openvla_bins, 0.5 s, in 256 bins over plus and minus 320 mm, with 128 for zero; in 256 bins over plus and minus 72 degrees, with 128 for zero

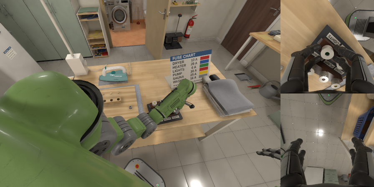R 592 327 469, 0 60 80, -29 -77 57, 126, tips 18 -74 147, 18 74 147, -18 74 147, -18 -74 147. L 255 118 801, 0 60 80, -60 64 -48, 33, tips 18 24 146, 18 -25 147, -18 -25 147, -18 25 147. Base. Head 37 53. Camera 777, 0 -60 -80

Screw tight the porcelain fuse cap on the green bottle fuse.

128 128 128 128 128 128 255 128 128 128 128 128 128 128 128 128 128 128 128 128 128 128 128 127 126 44 128 126 128 128 130 128 128 130 128 128 126 128 128 128 128 128 128
